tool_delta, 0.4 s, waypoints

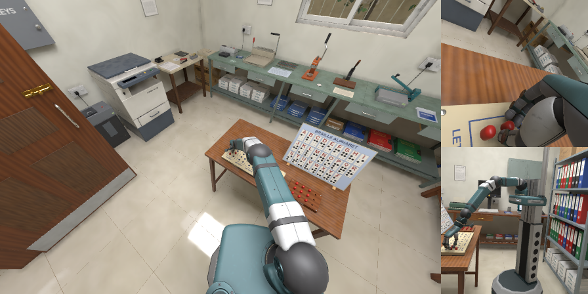R 93 919 716, 0 100 0, -12 0 99, 17, tips 15 30 124, 21 62 125, 4 62 125. Base. Camera 962, 0 78 63, 100 0 0

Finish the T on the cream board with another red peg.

R499501481500500500502t500499500i500502500m500502500 B500500500
